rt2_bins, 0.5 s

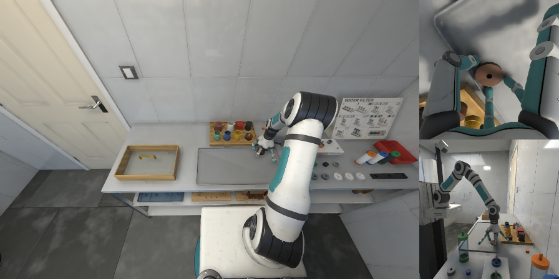R 577 -182 18, 0 0 -100, -23 97 0, 65, tips 0 -41 146, 112 -36 130, 24 33 146, -24 33 146, -113 -37 129. Base. Camera 19 185 821, 64 -1 -77, -1 -100 0

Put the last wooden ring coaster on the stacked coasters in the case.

0 128 128 128 128 128 130 178 128 137 126 125 128 130 123 121 127 133 121 127 130 129 130 128 128 128
